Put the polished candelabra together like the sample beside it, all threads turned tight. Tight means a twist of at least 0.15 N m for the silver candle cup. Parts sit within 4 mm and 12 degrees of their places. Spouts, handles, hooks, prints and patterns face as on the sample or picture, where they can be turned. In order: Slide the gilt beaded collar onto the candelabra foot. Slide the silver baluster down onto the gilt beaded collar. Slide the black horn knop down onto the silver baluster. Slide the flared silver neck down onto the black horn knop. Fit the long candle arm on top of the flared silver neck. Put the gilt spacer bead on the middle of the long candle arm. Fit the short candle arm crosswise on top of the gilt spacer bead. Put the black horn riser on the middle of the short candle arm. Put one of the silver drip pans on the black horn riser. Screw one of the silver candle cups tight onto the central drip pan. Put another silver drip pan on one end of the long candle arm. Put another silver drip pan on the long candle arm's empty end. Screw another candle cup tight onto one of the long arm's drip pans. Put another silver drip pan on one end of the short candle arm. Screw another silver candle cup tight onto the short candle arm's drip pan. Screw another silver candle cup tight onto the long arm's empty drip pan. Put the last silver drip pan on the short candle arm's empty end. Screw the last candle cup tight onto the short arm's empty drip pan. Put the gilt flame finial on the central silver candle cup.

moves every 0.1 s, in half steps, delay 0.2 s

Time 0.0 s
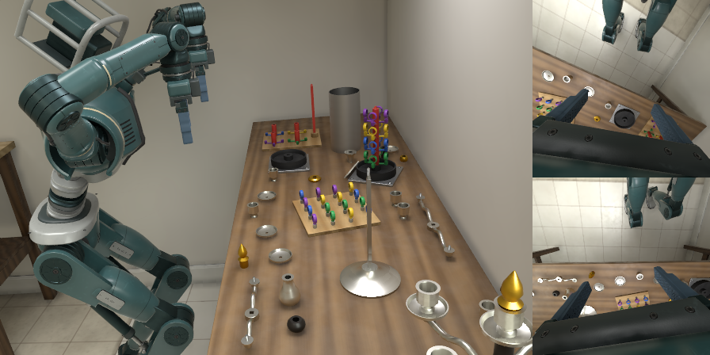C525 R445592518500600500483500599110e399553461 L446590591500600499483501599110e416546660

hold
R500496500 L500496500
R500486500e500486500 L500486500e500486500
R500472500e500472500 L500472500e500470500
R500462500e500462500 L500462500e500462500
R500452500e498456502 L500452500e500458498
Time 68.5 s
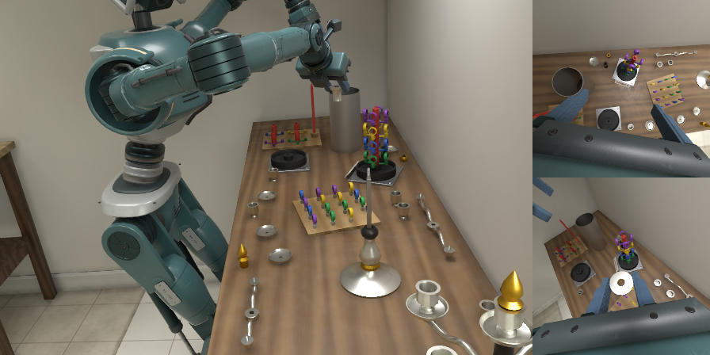C525 R537581538539568562585500447036e475540440 L534570601539591484463500407110e467530670

B503471478
B503475481
B503479485
B502485489
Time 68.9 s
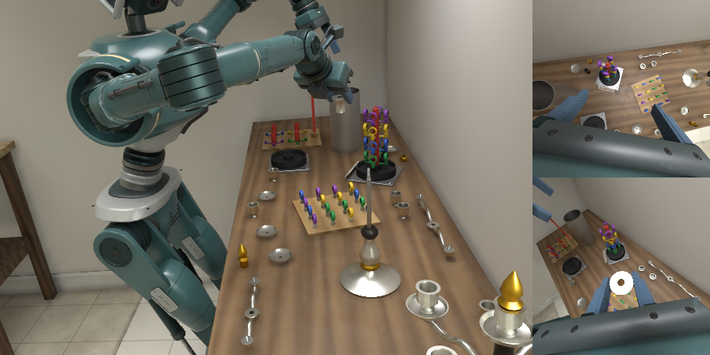C525 R535581516543568559581500441036e467540423 L537570579538591482457500410110e475530653

B501492494
B500497497
B501495496
B504488491
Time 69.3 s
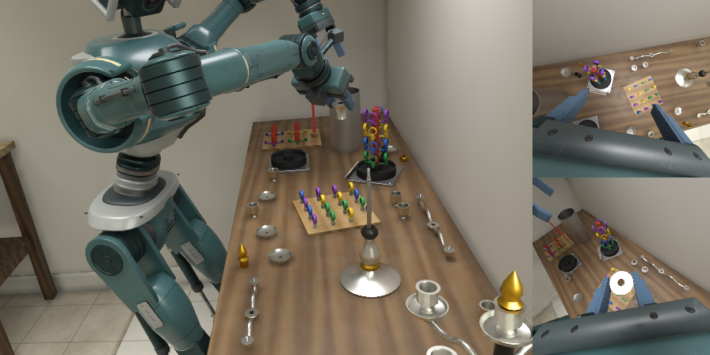C525 R534581509544568558580500440036e465540417 L537570572538591481455500411110e478530647

B507480486
B508474481
B509470478
B510468476
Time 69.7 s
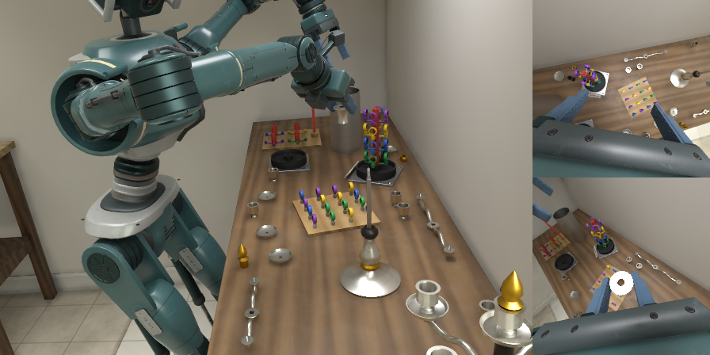C525 R534581496546568556577500436036e461540407 L540570559537591479451500413110e483530636

B510467476
B510468476
B509470478
B508474481
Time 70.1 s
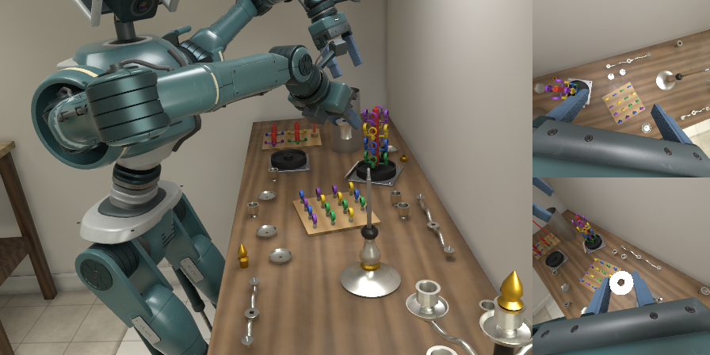C525 R532581472551568553572500431036e452540389 L542570534535591477445500417110e491530616

B506480484
B504486489
B502493494
hold
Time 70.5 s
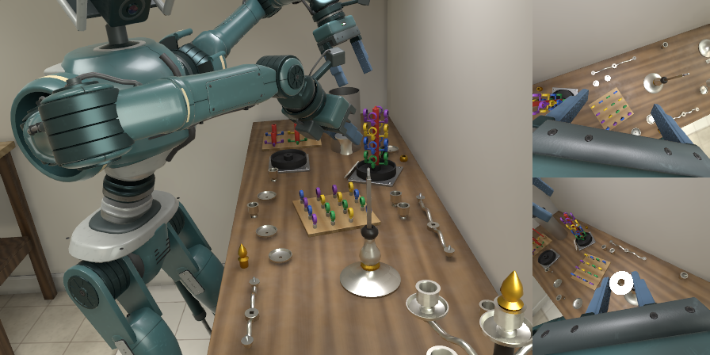C525 R530581456553568550569500427036e446540378 L543570518534591475441500420110e496530602

hold
hold
hold
hold
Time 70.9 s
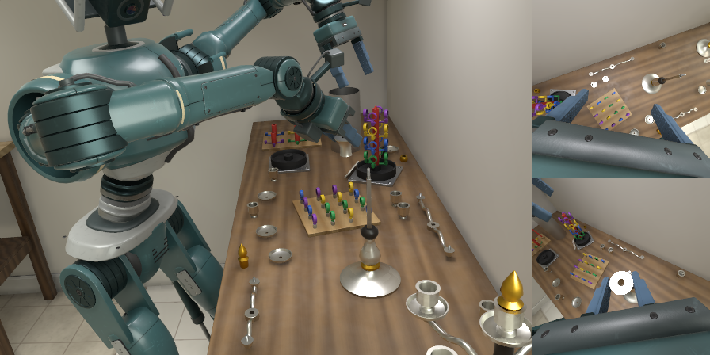C525 R530581456553568550568500427036e445540377 L543570518534591475440500420110e496530601

R498514500
R498528498
R498526498
R498518498
